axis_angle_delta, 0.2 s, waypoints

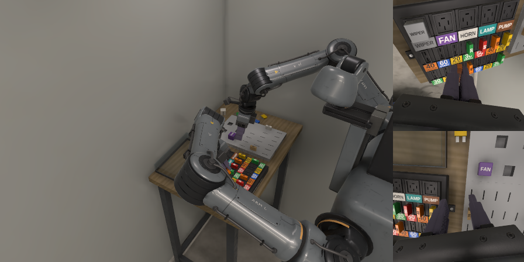R 555 -173 108, 12 12 -99, 35 -93 -7, 39. L 478 35 120, -26 -29 -92, -17 -93 34, 8. Base. Camera 21 652 948, 53 -55 -64, -76 -65 -7

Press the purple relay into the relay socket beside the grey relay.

right position: 6.6 -4.0 -2.4; rotation: -0.35 0.43 -0.83 16.8
left position: 0.0 4.6 -2.0; rotation: 0.66 -0.43 0.62 28.3; gripper: 0.0
base: 0.0 0.0 0.0
